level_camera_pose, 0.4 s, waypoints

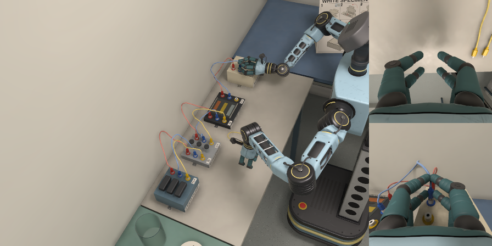R 102 1483 1576, -94 1 34, 34 0 94, 0, tips 19 -6 131, 19 6 132, -19 11 130, -19 -10 131. L 86 1520 990, -4 100 3, 50 0 87, 25, tips 18 21 131, 19 -21 131, -19 -21 131, -19 21 131. Base. Camera 1615, -10 77 63, 99 13 0
R526871644406501534534500594000t500500500i500500500m500500500r500500500 L521880497496600503550500587025t500500500i500500500m500500500r500500500 B500500500

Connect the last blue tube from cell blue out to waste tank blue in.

R526875644406502534534500594001t499533475i500454457m500458464r500543463
